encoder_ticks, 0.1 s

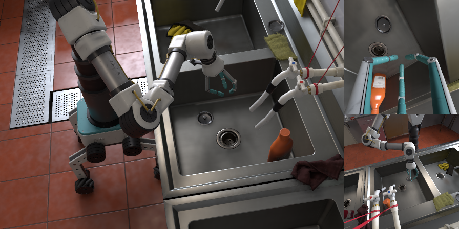R joints 33 53 -62 124 31 -81 41, 515 -224 169, 32 -2 -95, 87 40 29, 25, tips 0 -19 199, 17 9 200, -17 10 200. Torso joints 294. Base. Camera 243 -1225 1441, 3 59 -81, 98 -16 -8
2427,2649,1338,3461,2398,1125,2519,25,0,-19,199,17,9,200,-17,10,200,294,0,0,2048

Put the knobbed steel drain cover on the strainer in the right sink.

2405,2647,1313,3415,2442,1149,2473,26,0,-19,199,17,9,200,-17,10,200,294,0,0,2048
